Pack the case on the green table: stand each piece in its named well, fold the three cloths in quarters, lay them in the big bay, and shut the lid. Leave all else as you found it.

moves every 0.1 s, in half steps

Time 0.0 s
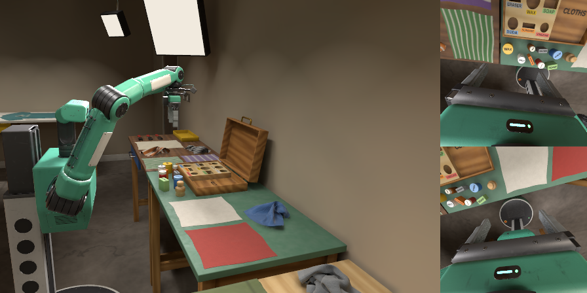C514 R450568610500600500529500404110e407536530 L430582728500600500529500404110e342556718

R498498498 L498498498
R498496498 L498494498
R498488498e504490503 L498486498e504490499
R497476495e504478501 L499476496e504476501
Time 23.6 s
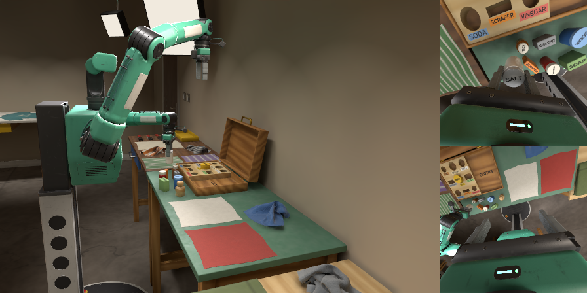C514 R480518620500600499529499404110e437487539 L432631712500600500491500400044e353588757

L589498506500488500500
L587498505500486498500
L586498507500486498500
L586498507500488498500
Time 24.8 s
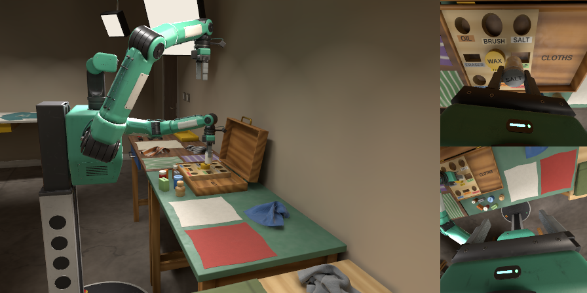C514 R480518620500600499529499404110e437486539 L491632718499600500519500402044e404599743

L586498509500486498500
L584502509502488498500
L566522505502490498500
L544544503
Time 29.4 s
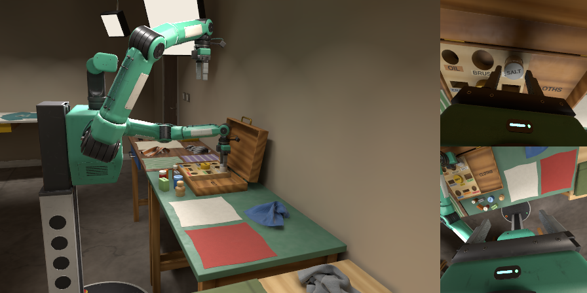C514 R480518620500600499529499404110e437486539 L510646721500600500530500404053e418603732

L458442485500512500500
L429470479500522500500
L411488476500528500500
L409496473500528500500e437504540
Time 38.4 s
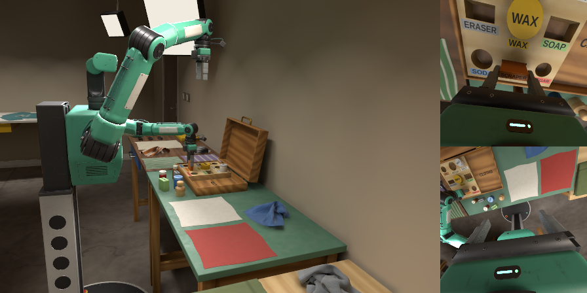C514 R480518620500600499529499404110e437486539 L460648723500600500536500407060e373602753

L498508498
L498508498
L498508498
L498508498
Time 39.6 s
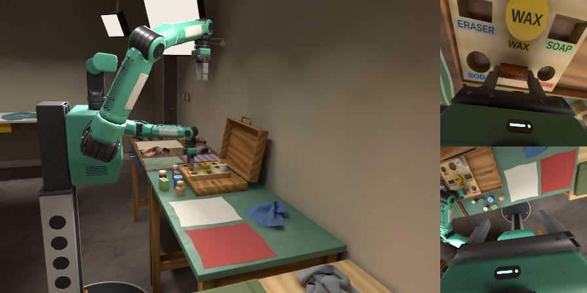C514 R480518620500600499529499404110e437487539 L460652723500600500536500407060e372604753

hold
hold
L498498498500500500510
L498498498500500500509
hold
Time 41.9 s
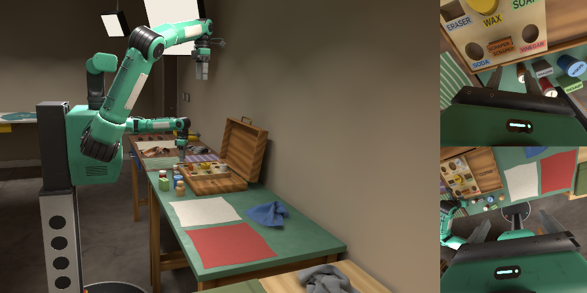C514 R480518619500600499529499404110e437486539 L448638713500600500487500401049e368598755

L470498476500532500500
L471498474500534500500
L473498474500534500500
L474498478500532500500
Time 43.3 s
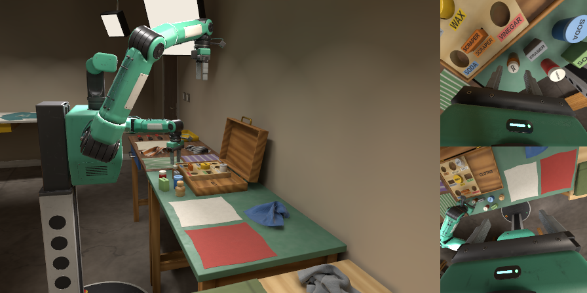C514 R480518619500600499529499404110e437486539 L440641706500600500453500412049e363597756

L498526498
L498536498
L498542498
L498540498
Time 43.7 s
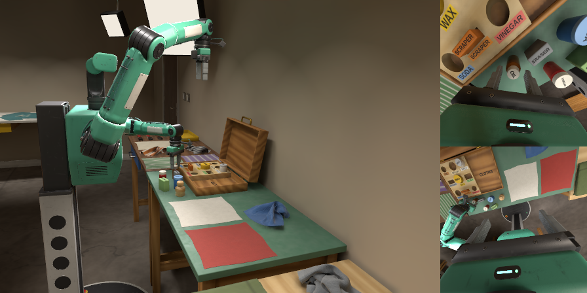C514 R480518620500600500529499404110e437486539 L440649706500600500453500412049e362599755

L498530498
L498518498
L498508498
hold
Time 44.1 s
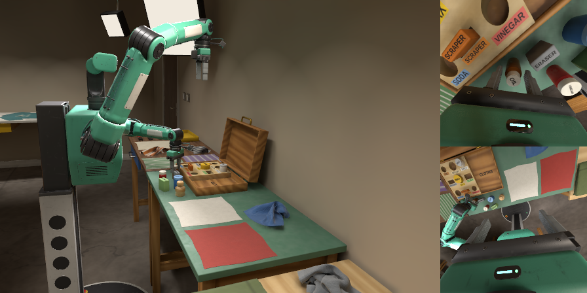C514 R480518620500600500529499404110e437486539 L440654706500600500453500412049e361601755

hold
hold
L498496498500500500495
Le504494501
hold
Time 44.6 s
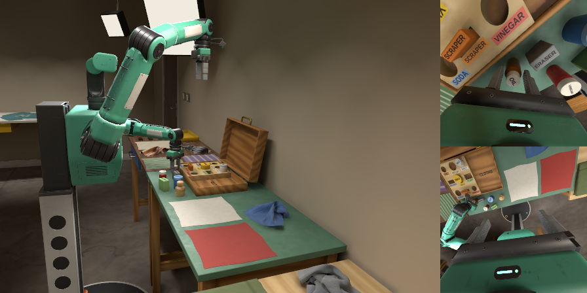C514 R480518620500600499529499404110e437486539 L440654706500600500453500412044e361600755

L498498498500500500495
hold
L498498500500500500495
hold
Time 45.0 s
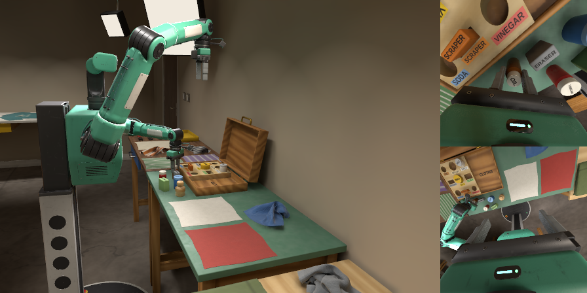C514 R480518620500600499529499404110e437486539 L440654706500600500453500412036e361600755

L498498498500500500495
hold
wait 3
L500484498
L500468498
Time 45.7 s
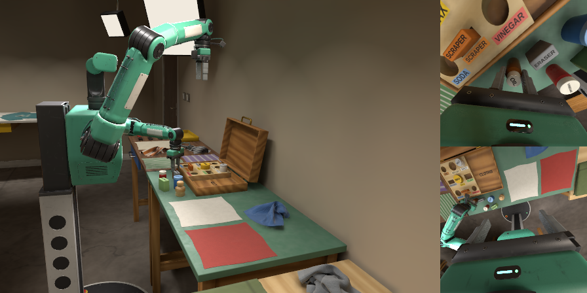C514 R480518620500600499529499404110e437486539 L440652706500600500453500412035e361600755

L498442498
L498420498
L506410501
L513414509500496500500
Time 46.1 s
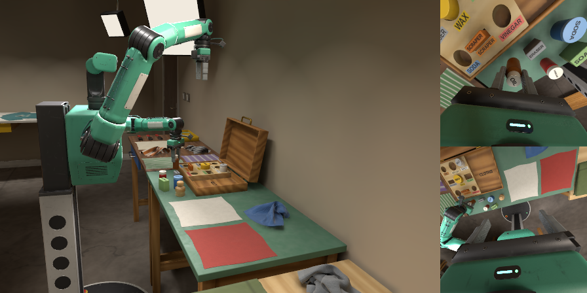C514 R480518619500600500529499404110e437486539 L441636706500600500453500412035e363596756

L533444529500486500500
L555474550502476500500
L568494559502472500500
L569498561500472500500
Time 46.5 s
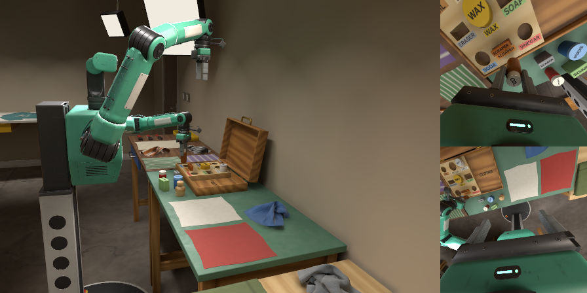C514 R480518620500600499529499404110e437486539 L453631717499600500469500405035e370596755

L567500563500472500500
L567498563502472498500
L567498561502472498500e545500491
L569498561502472498500
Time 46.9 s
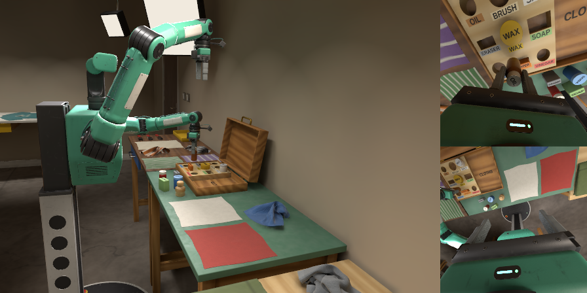C514 R480518619500600500529499404110e437486539 L467631731499600499489499401035e378597754

L571498561502472498500
L569500561502472498500
L567500561502472498500
L569498561502472498500
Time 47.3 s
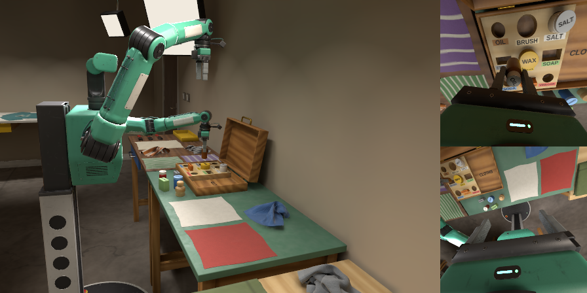C514 R480518620500600499529499404110e437486539 L482631745500600499510499401035e390597750

L569498561502472498500
L566502558502474498500
L552522547502480500500
L534544532502486500500
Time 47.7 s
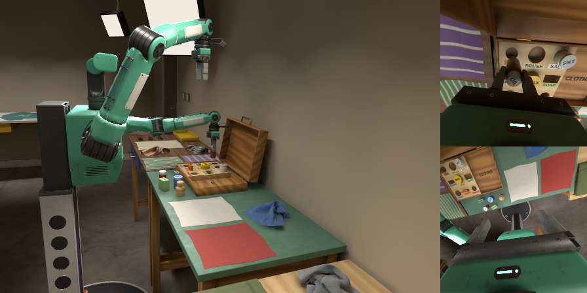C514 R480518619500600500529499404110e437486539 L495634756499600499527499404035e403596744

L515546515
L503534505502498498500
L498516500
hold
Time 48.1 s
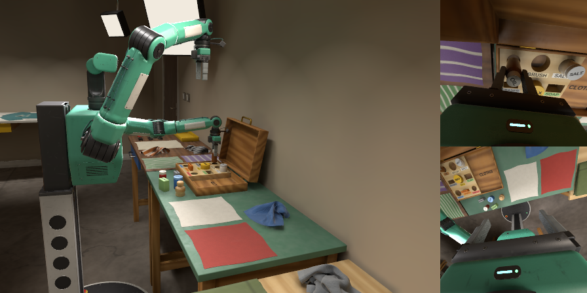C514 R480518620500600499529499404110e437486539 L496641758500600500529500404035e405599743

hold
hold
L498498498
L498500498
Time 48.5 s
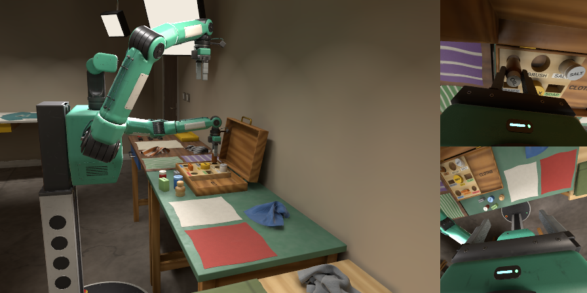C514 R480518619500600500529499404110e437486539 L496641758500600500529500404035e405599743

L498504498
L498506498
L498508498
L498508498
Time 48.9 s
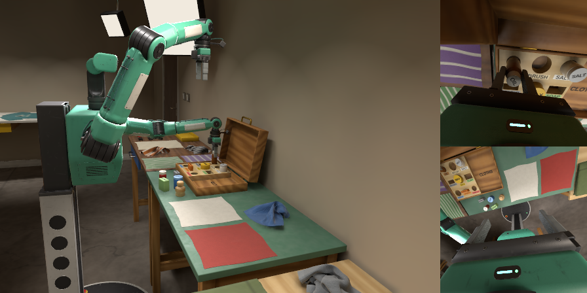C514 R480518620500600499529499404110e437486539 L497643758500600500529500404035e405600742

L498508498
L498508498
L498508498
L498508498
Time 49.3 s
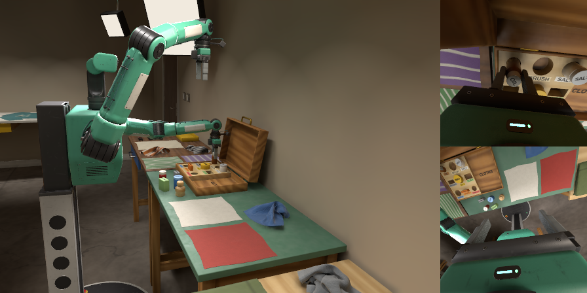C514 R480518620500600499529499404110e437486539 L497646758500600500529500404035e405601742

L498508498
L498508498
L498508498e502496498
L496508497e502498498
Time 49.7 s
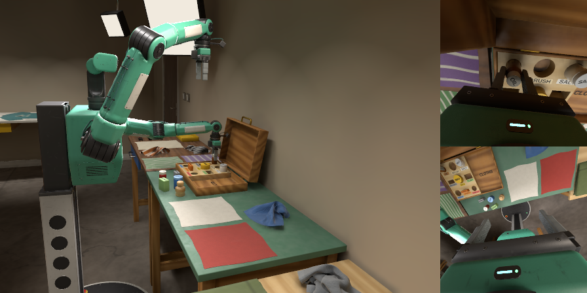C514 R480518620500600499529499404110e437486539 L497648758500600500529500404035e405601742

L496506497
L499508496
L498508498
L498508498
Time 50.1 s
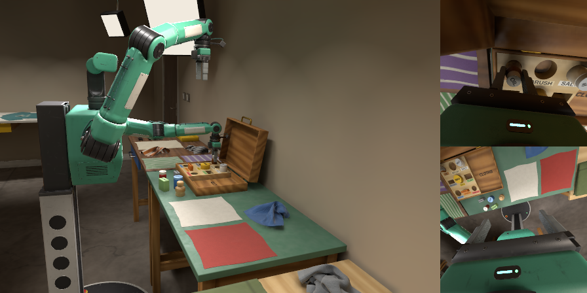C514 R480518620500600499529499404110e437486539 L497651758500600500529500404035e405602742

L498508498
L498506498
L498496498
hold
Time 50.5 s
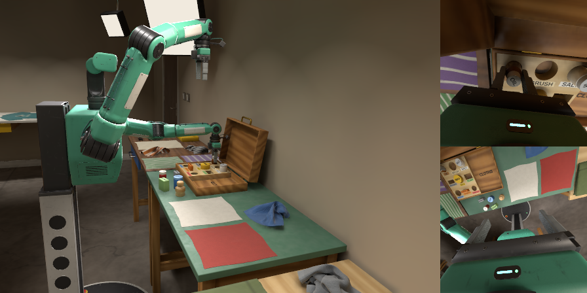C514 R480518619500600500529500404110e437486539 L497651758500600500529500404035e405602742

hold
hold
hold
hold
L496496497500500500510
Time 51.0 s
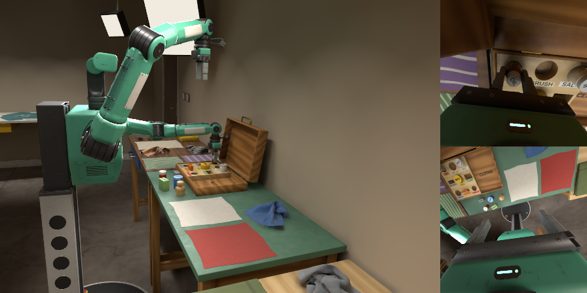C514 R480518620500600499529499404110e437486539 L497651758500600500529500404035e405602742

L498496498500500500509
hold
L499498496
hold
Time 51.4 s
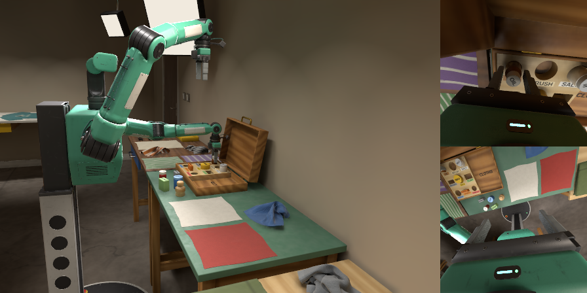C514 R480518619500600500529499404110e437486539 L497651758500600500529500404044e405602742

hold
hold
L498484498
L498466498
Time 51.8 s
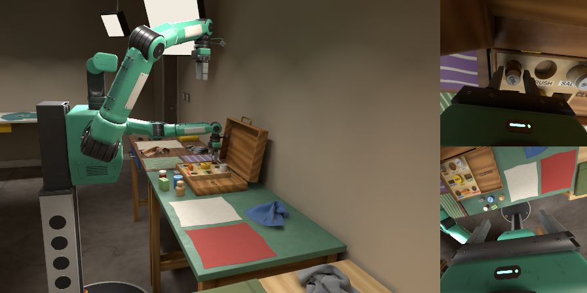C514 R480518620500600499529499404110e437486539 L497649758500600500529500404044e405602742

L497440495
L495426487502500500504
L484440458
L474464429
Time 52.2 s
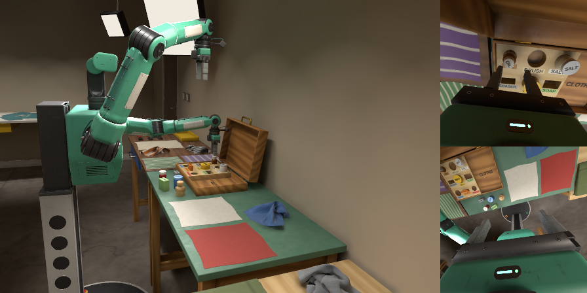C514 R480518619500600499529499404110e437486539 L494637752500600501529501404048e404598744

L467486414
L465494409
L466498407498500500500e480512506
L464500407
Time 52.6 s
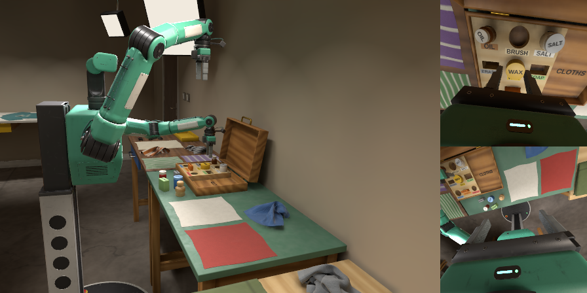C514 R480518620500600499529499404110e437486539 L487636734500600501529501404048e398601746

L463498409
L464498405
L466498407e500500500
L465498409e502490502
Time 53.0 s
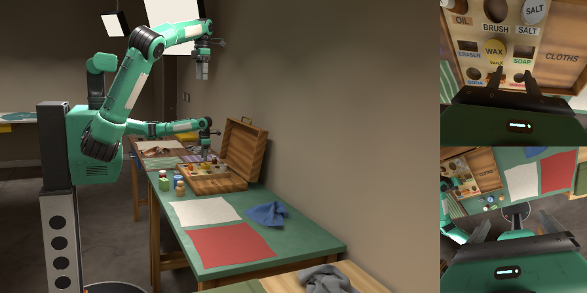C514 R480518619500600499529499404110e437486539 L481636717500600501529500404048e396603746

L464498407e509494498
L464498407e514504493
L465498409e518494493
L465498409e522492492
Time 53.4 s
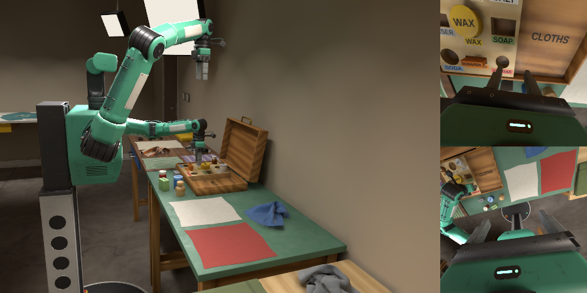C514 R480518619500600499529499404110e437486539 L474637697500600500529500404048e397602746

L465496409e527496487
L466498407e531488488
L466498407e536490483
L465498409e540506475
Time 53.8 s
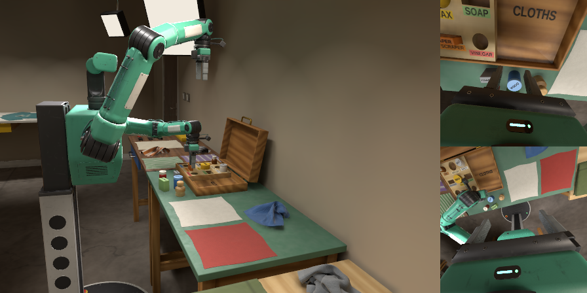C514 R480518619500600499529499404110e437486539 L466637676500600500529500404048e404600743

L463496409e544496474
L463498409e548484473
L465498409e552492466
L465498409e555492462
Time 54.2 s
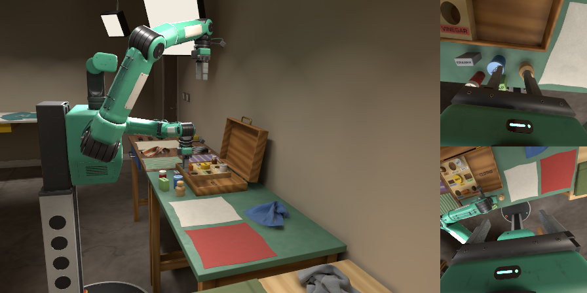C514 R480518619500600499529499404110e437486539 L458637656500600500529500404048e414599737

L468506416e550488465
L470514427e544496464
L481522455e523510476
L493524482
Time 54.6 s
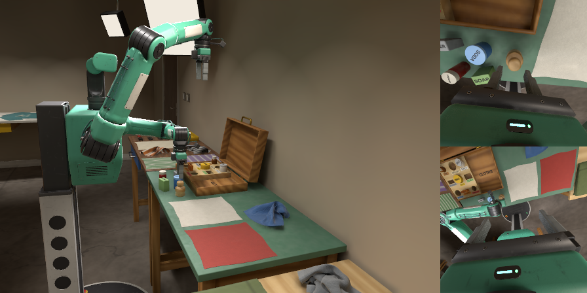C514 R480518619500600500529500404110e437486539 L454640644500600500529501404048e423598730

L498516498
hold
hold
L498498500
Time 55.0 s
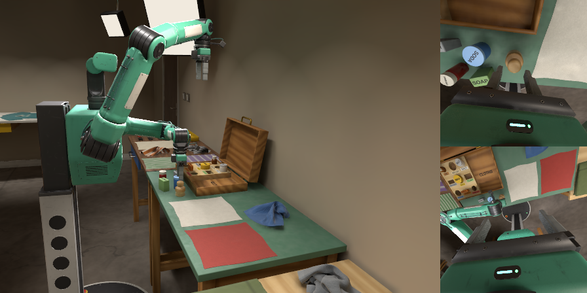C514 R480518619500600500529499404110e437486539 L454642644500600500529500404048e422599730

L498500500
L498504500
L500512498
L500522498
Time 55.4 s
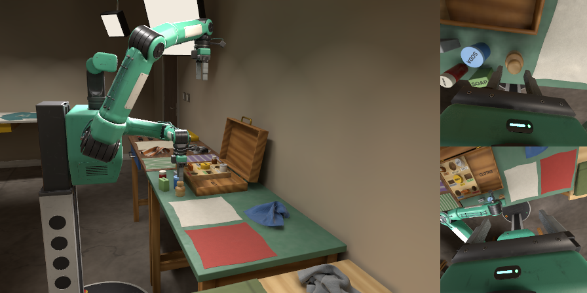C514 R480518619500600500529500404110e437486539 L454644644500600500529500404048e422600730

L498532498
L498536498
L500536498
L500526498
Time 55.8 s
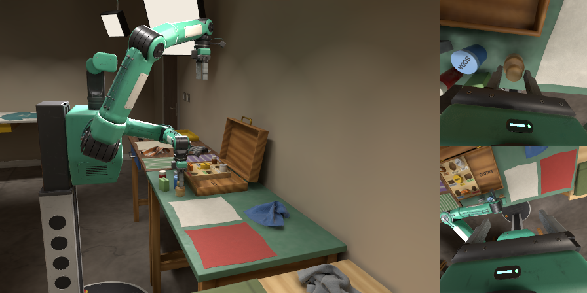C514 R480518619500600500529500404110e437486539 L454652644500600500529500404048e421604730

L498518498
hold
hold
hold
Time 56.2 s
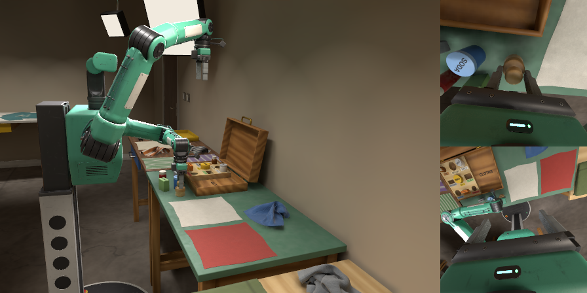C514 R480518619500600500529500404110e437486539 L454653644500600500529500404048e420605730

L498498500500500500495
hold
L498498498500500500495
hold
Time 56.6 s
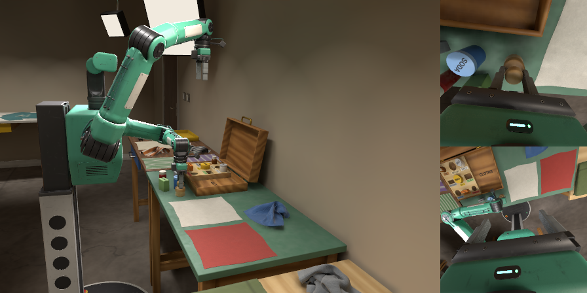C514 R480518619500600500529500404110e437486539 L454653644500600500529500404038e420605730

L498498500500500498495
hold
L498498500500500500495
hold
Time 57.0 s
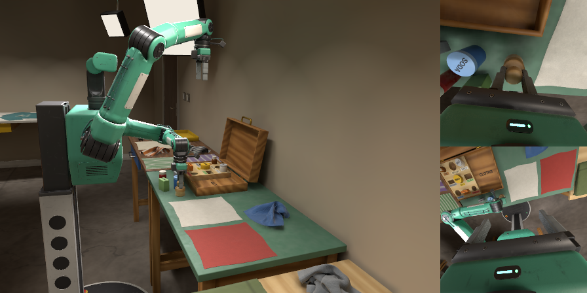C514 R480518619500600500529500404110e437486539 L454653644500600500529500404035e420605730

hold
hold
L498486498
L500468498
L500442498
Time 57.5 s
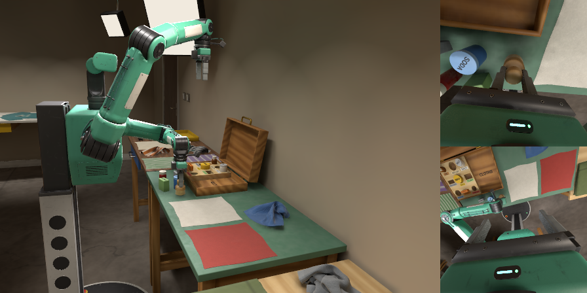C514 R480518619500600500529500404110e437486539 L454650644500600500529500404035e421604730

L498422498
L500408502e516448501
L504412511
L519438539
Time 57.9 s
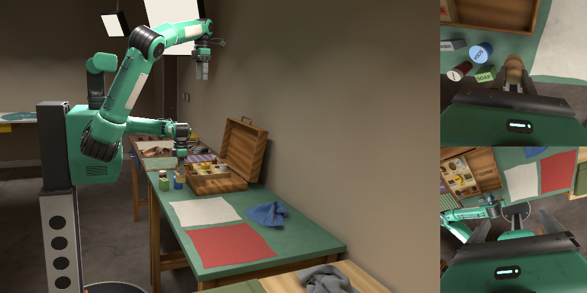C514 R480518619500600500529500404110e437486539 L455633645500600500528500404035e423594731

L533472566
L542492582500498500500
L544498584
L542500582
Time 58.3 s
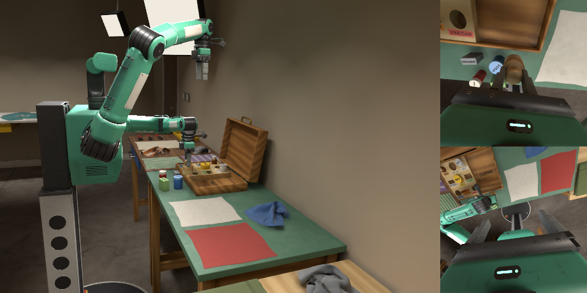C514 R480518620500600500529499404110e437486539 L463629661500600500529500404035e415591738

L542498582
L542498582
L542498582
L542498584
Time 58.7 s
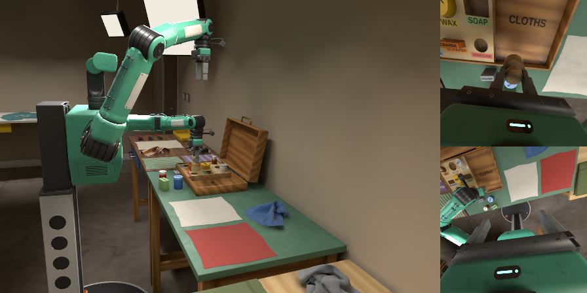C514 R480518619500600500529500404110e437486539 L473629679500600500529500404035e407590743

L542498584
L540498582
L542498582e493486507
L542498582
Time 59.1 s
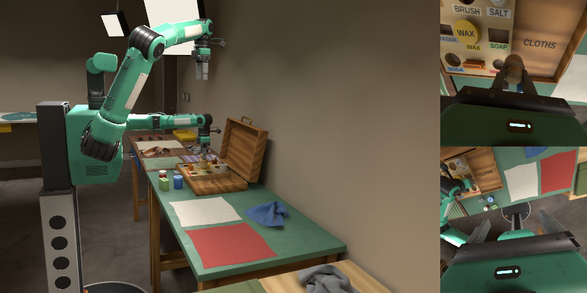C514 R480518620500600500529499404110e437486539 L481629696500600499529500404035e404588746

L542496582
L542498582
L543498580
L542498582
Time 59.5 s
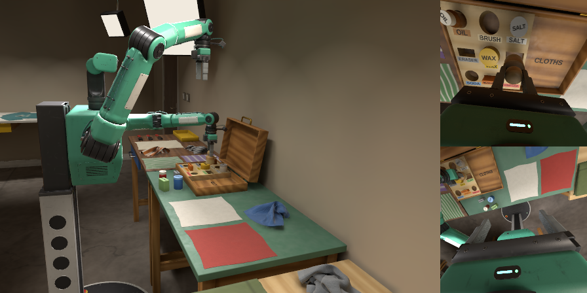C514 R480518620500600499529499404110e437486539 L491629716500600499529499404035e404587746

L542496582
L543496580
L540502575
L531526559
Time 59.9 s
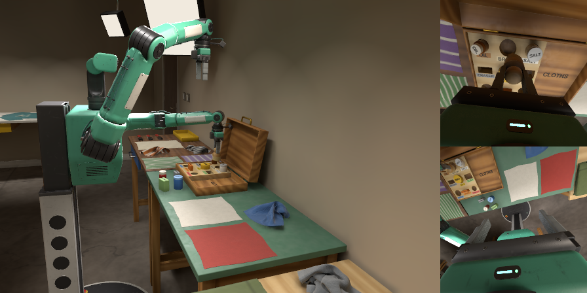C514 R480518620500600499529499404110e437486539 L500629732500600499529499404035e409586743

L519548537e517512487
L507550516
L502534500502500498500
L499518496
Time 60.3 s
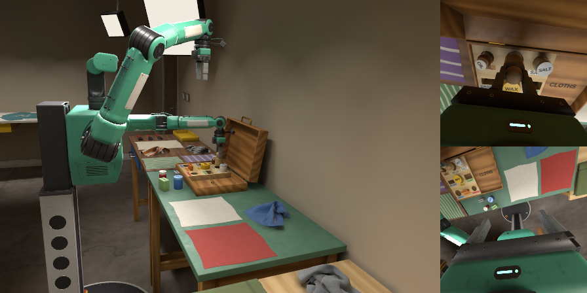C514 R480518620500600499529499404110e437486539 L503639740500600500529500404035e410589742

hold
hold
hold
L499498496
L497500493
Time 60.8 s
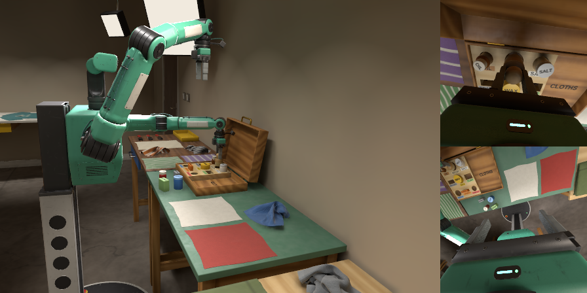C514 R480518620500600500529499404110e437486539 L503640739500600500529500404035e410589742

L497504493
L499506496
L498508498
L498508498
